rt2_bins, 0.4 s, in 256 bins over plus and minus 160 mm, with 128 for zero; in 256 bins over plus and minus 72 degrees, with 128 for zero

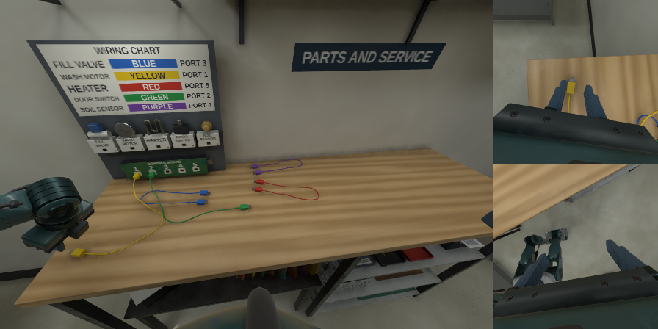R 271 -375 303, 0 0 -100, 0 -100 0, 110. L 320 497 71, 4 50 -86, 100 -8 0, 34. Base. Head 4 36. Camera 117 6 489, 81 6 -59, 7 -100 0

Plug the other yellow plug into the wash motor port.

0 128 128 128 128 128 128 0 125 129 118 128 128 132 177 128 128 128 128 128
